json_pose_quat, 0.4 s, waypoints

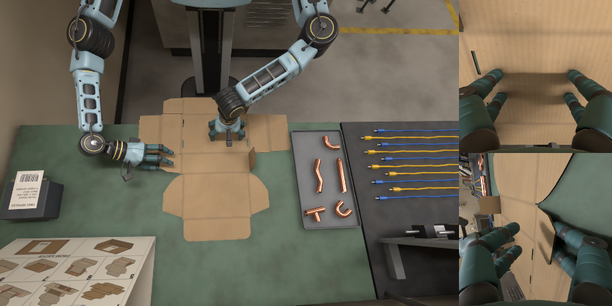R 602 -170 38, 7 82 -57, 8 -57 -81, 40, tips 19 -28 131, 19 28 131, -19 28 131, -19 -28 131. L 500 43 16, 0 0 -100, -1 -100 0, 85, tips 18 50 131, 19 -51 131, -19 -51 131, -19 51 131. Base. Camera 829 -11 795, -31 8 -95, 5 100 6
{"right": {"position": [0.602, -0.170, 0.038], "rotation": [0.461, -0.886, -0.022, -0.049], "gripper": 0.040, "thumb": [0.019, -0.028, 0.131], "index": [0.019, 0.028, 0.131], "middle": [-0.019, 0.028, 0.131], "ring": [-0.019, -0.028, 0.131]}, "left": {"position": [0.500, 0.043, 0.016], "rotation": [0.000, 1.000, -0.006, 0.002], "gripper": 0.085, "thumb": [0.018, 0.050, 0.131], "index": [0.019, -0.051, 0.131], "middle": [-0.019, -0.051, 0.131], "ring": [-0.019, 0.051, 0.131]}, "base": [0.000, 0.000, 0.000]}

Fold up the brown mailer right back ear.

{"right": {"position": [0.605, -0.169, 0.037], "gripper": 0.038, "index": [0.019, 0.026, 0.131]}, "left": {"position": [0.500, 0.044, 0.007], "rotation": [-0.002, 1.000, -0.005, 0.001], "thumb": [0.019, 0.051, 0.131], "middle": [-0.019, -0.051, 0.132], "ring": [-0.019, 0.051, 0.132]}}
